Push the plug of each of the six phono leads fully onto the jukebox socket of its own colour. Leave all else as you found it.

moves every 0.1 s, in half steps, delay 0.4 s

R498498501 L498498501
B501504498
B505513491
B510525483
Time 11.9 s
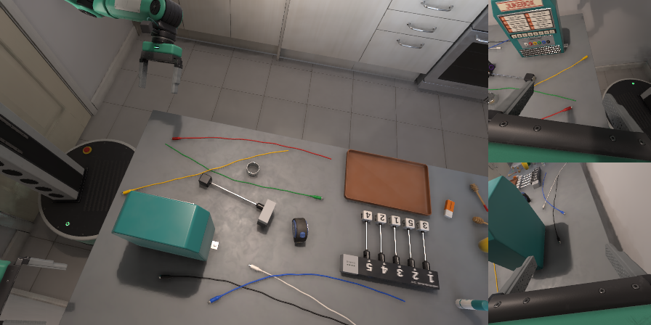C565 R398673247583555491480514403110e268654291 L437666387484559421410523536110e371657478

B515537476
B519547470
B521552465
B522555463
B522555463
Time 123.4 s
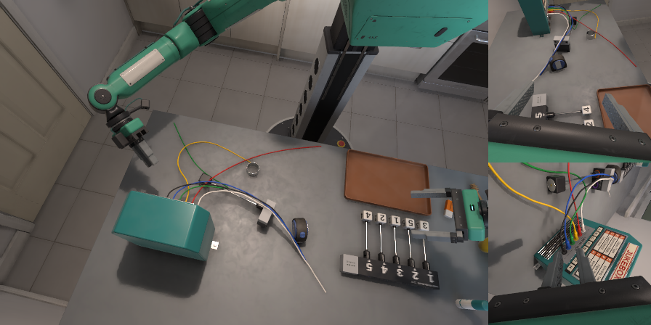C565 R436681334552560439567427486022e472645437 L608666293421559517537523590110e700657359

hold
hold
hold
hold
hold
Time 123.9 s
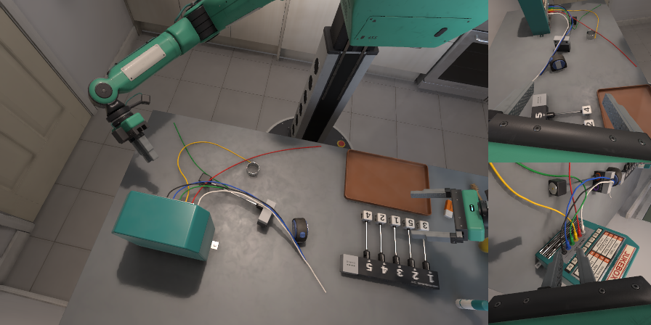C565 R437680335552560439568428487022e472645437 L608666293421559517537523590110e700657359

hold
hold
hold
hold
hold
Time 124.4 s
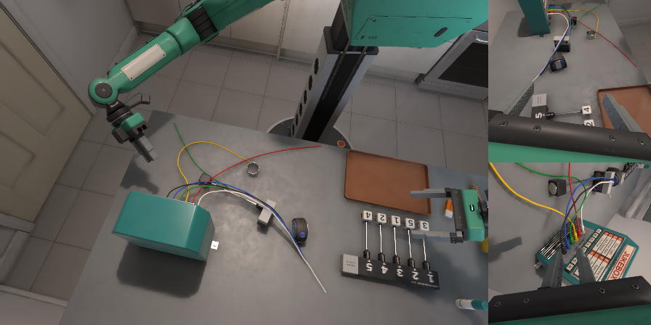C565 R437680335552560439568428487022e472645437 L608666293421559517537523590110e700657359

hold
hold
hold
hold
hold
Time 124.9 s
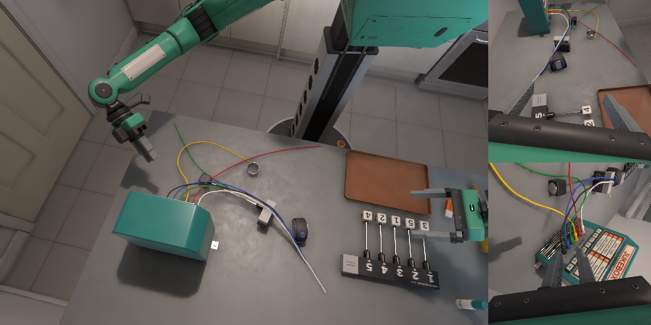C565 R437680335552560439568428487022e472645437 L608666293421559517537523590110e700657359

done
